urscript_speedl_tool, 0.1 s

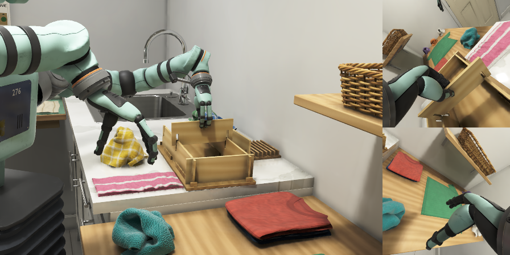R -107 240 681, 0 100 0, 97 0 -23, 81, tips 13 -10 103, 18 89 104, 3 90 105. L 44 316 1173, 2 100 -2, -31 3 95, 0, tips 13 -33 104, 18 -45 105, 3 -46 105. Base. Camera 443, 1 27 96, 100 -3 0

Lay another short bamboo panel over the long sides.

speedl(in_tool([-0.003, -0.002, 0.000, 0.00, 0.00, 0.00]), a=5) # right
rq_move(0) # right
set_thumb([0.000, 0.000, 0.000]) # right
set_index([0.000, 0.000, 0.000]) # right
set_middle([0.000, 0.000, 0.000]) # right
speedl(in_tool([0.003, -0.003, 0.027, 0.00, 0.00, 0.00]), a=5) # left
rq_move(255) # left
set_thumb([0.000, 0.000, 0.000]) # left
set_index([0.000, 0.000, 0.000]) # left
set_middle([0.000, 0.000, 0.000]) # left
set_base([0.000, 0.000, 0.00])
